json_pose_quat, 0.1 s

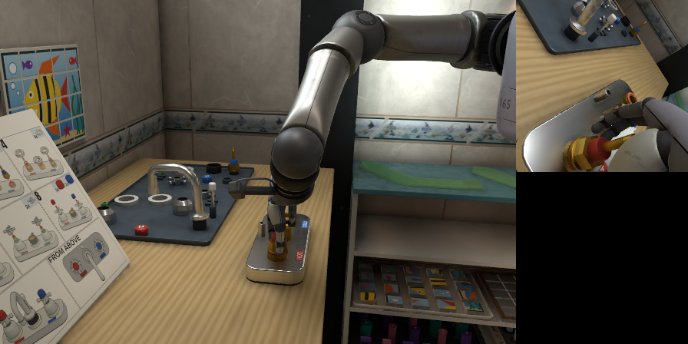R 500 -11 55, 0 0 -100, -6 -100 0, 40, tips 13 13 104, 21 66 105, 6 65 104, -8 34 52. Base. Camera 623 706 396, -12 -95 -29, -99 12 1
{"arm": {"position": [0.500, -0.011, 0.055], "rotation": [0.002, -1.000, 0.031, -0.001], "gripper": 0.040, "thumb": [0.013, 0.013, 0.104], "index": [0.021, 0.066, 0.105], "middle": [0.006, 0.065, 0.104], "ring": [-0.008, 0.034, 0.052]}, "base": [0.000, 0.000, 0.000]}

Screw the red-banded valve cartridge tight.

{"arm": {"position": [0.496, -0.009, 0.056], "rotation": [0.002, -0.953, -0.302, 0.000], "gripper": 0.041, "thumb": [0.013, 0.012, 0.104], "index": [0.020, 0.067, 0.105], "middle": [0.006, 0.067, 0.105], "ring": [-0.008, 0.034, 0.055]}}
